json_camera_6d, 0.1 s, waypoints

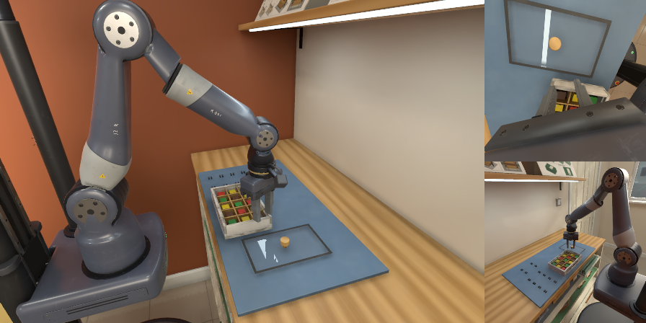R 55 138 717, 5 91 42, -73 32 -61, 36. Base. Camera 509, -5 -91 -42
{"arm": {"position": [0.055, 0.138, 0.717], "rotation": [0.686, 0.271, -0.675, -0.726, 0.319, -0.610], "gripper": 0.036}, "base": [0.000, 0.000, 0.000]}

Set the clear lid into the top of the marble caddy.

{"arm": {"position": [0.086, 0.153, 0.686], "rotation": [0.445, 0.355, -0.822, -0.894, 0.229, -0.384], "gripper": 0.036}, "base": [0.000, 0.000, -0.001]}
